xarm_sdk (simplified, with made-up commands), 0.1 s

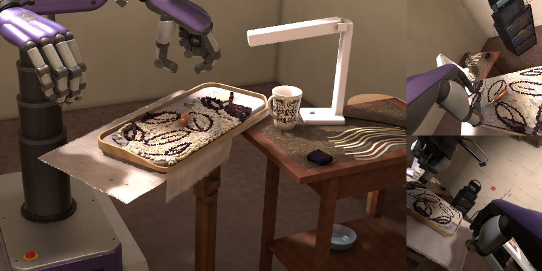R 596 -31 184, 26 16 -95, 82 49 31, 40, tips 26 49 218, 37 115 219, 7 115 219, -22 116 213, -48 119 191. L 542 325 181, -13 7 -99, -47 -88 0, 24, tips 29 -46 195, 29 -118 198, 11 -76 129, -17 -70 116, -37 -68 105. Camera 2106 -337 781, -82 38 -43, 41 91 2
right.set_servo_cartesian([596.1, -31.1, 183.7, 162.0, -0.1, 121.0])
right.set_gripper_position(203)
right.move_thumb(25.9, 48.6, 217.8)
right.move_index(36.8, 114.5, 219.1)
right.move_middle(7.0, 115.1, 218.9)
right.move_ring(-21.6, 116.0, 212.6)
right.move_little(-47.9, 119.4, 191.2)
left.set_servo_cartesian([542.1, 325.1, 181.2, 179.9, 8.6, -27.9])
left.set_gripper_position(122)
left.move_thumb(28.7, -46.4, 195.2)
left.move_index(28.9, -117.7, 197.7)
left.move_middle(11.2, -75.7, 129.2)
left.move_ring(-17.4, -70.2, 115.8)
left.move_little(-37.0, -68.1, 104.6)

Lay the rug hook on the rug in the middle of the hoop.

right.set_servo_cartesian([596.0, -31.8, 183.9, 162.0, 0.0, 121.0])
right.set_gripper_position(204)
right.move_thumb(25.9, 48.7, 217.8)
right.move_index(37.6, 114.6, 219.2)
right.move_ring(-21.6, 115.2, 213.0)
right.move_little(-48.3, 119.1, 191.2)
left.set_servo_cartesian([516.8, 334.5, 203.5, 179.9, 10.1, -27.9])
left.set_gripper_position(123)
left.move_index(28.7, -116.8, 197.0)
left.move_middle(11.2, -75.8, 129.4)
left.move_ring(-17.6, -70.5, 116.1)
left.move_little(-36.4, -68.2, 104.8)
